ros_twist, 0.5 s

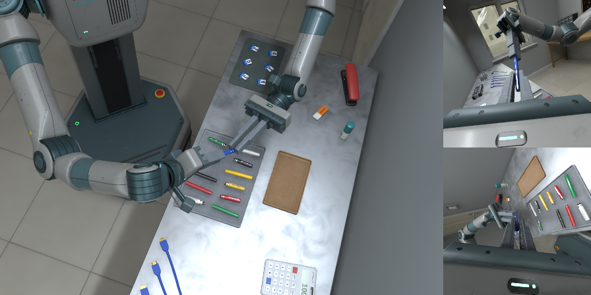R 654 106 238, -21 79 -58, -11 -61 -79, 11. L 631 177 198, 41 -91 -1, -89 -40 -21, 12. Camera 1089 -159 1263, -39 25 -89, 44 90 6

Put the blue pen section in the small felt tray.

right_twist: {linear: {x: 0.000, y: 0.000, z: 0.000}, angular: {x: -0.41, y: 1.55, z: -1.14}}
right_gripper: {position: 0.001}
left_twist: {linear: {x: 0.000, y: 0.000, z: 0.000}, angular: {x: 0.00, y: 0.00, z: 0.00}}
left_gripper: {position: 0.000}
